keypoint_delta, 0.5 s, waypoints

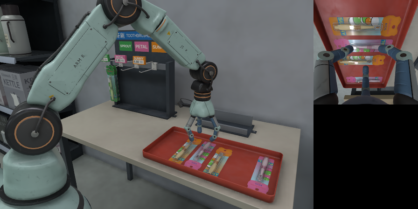R 159 406 750, 1 100 0, 90 -1 45, 69, tips 0 -42 146, 37 21 146, -37 21 146. Base. Camera 493, -1 34 94, 100 3 0

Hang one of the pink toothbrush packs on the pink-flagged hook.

R501546498513499508484500495t500508500i493497500m508495500
